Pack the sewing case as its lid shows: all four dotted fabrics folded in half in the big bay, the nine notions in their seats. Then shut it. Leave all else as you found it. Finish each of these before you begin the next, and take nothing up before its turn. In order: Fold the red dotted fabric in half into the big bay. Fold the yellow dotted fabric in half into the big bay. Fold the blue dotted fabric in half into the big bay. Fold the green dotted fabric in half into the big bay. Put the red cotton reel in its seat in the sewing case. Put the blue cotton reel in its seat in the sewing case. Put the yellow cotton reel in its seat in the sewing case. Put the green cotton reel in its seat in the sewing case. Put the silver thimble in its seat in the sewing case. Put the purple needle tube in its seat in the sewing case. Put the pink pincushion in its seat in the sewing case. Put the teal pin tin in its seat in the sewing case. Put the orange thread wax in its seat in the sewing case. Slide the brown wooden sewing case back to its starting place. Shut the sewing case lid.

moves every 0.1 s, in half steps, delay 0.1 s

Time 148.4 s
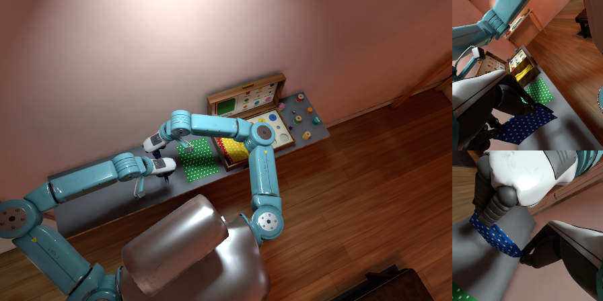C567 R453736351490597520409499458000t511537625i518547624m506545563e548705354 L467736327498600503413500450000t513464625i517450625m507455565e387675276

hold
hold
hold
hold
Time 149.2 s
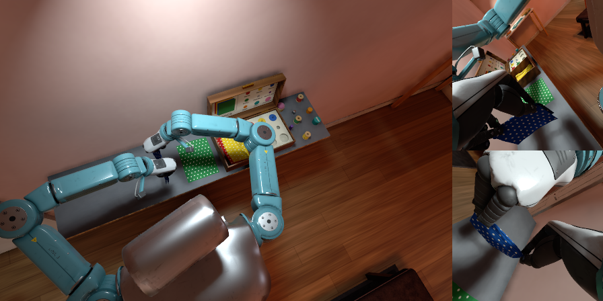C567 R454736352490597520409500458000t511537625i518547624m506545563e551705355 L468736328499600503413501450000t513464625i517450625m507455565e390675277

L504500502 B501465500
B501456500
B501449499
B501443499
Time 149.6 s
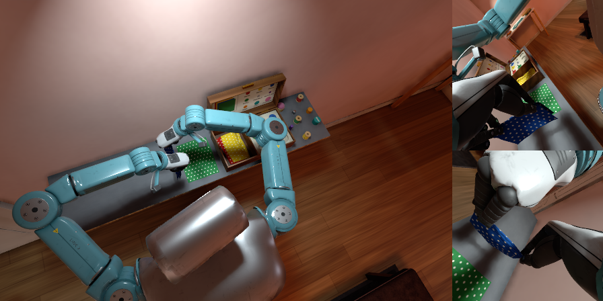C567 R469736359490597520409500458000t511537625i518547624m506545563e567705364 L483736335499600503413501450000t513464625i517450625m507455565e406675285

B501438500
B501435500
B501434500
B501434499
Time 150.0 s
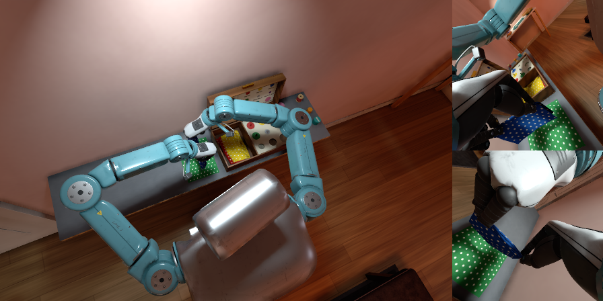C567 R491736370490597520409500458000t511537625i518547624m506545563e586705373 L505736346499600503413500450000t513464625i517450625m507455565e425675294

B501435499
B501439500
B502444500
B501451500
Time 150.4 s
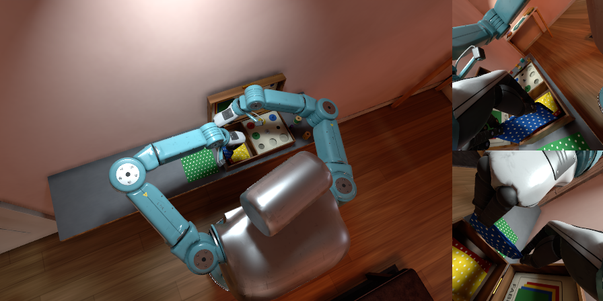C567 R520736384490597520409499458000t511537625i518547624m506545563e618705388 L534736360498600503413500450000t513464625i517450625m507455565e457675310

B501459500
B501467500
B500477499
B500487500
